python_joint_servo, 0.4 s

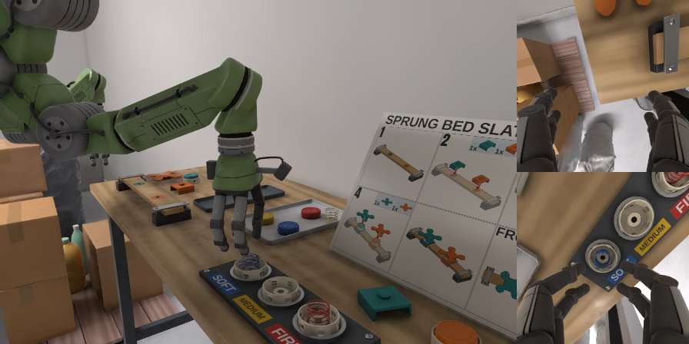R joints 60 -46 84 72 126 140 -141, 235 -467 76, 0 0 -100, -90 -44 0, 49, tips 18 -32 146, 18 33 146, -18 28 146, -18 -29 146. L joints 31 -27 68 76 111 159 141, 379 379 88, 0 0 -100, -47 -88 0, 126, tips 18 74 147, 18 -74 147, -18 -74 147, -18 74 147. Torso joints 703. Base. Camera -193 -935 347, 69 68 -24, 69 -72 -3
right.servo_j([1.052, -0.806, 1.460, 1.250, 2.198, 2.445, -2.453])
right.gripper.move(0.049)
right.move_thumb(0.018, -0.032, 0.146)
right.move_index(0.018, 0.033, 0.146)
right.move_middle(-0.018, 0.028, 0.146)
right.move_ring(-0.018, -0.029, 0.146)
left.servo_j([0.549, -0.471, 1.182, 1.322, 1.931, 2.771, 2.467])
left.gripper.move(0.126)
left.move_thumb(0.018, 0.074, 0.147)
left.move_index(0.018, -0.074, 0.147)
left.move_middle(-0.018, -0.074, 0.147)
left.move_ring(-0.018, 0.074, 0.147)
torso.move(0.703)
base.move(0.000, 0.000, 0.000)

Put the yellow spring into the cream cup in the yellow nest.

right.servo_j([0.962, -0.750, 1.537, 1.199, 2.056, 2.622, -2.210])
right.gripper.move(0.050)
right.move_thumb(0.018, -0.033, 0.146)
right.move_index(0.018, 0.034, 0.146)
right.move_middle(-0.018, 0.032, 0.146)
right.move_ring(-0.018, -0.032, 0.147)
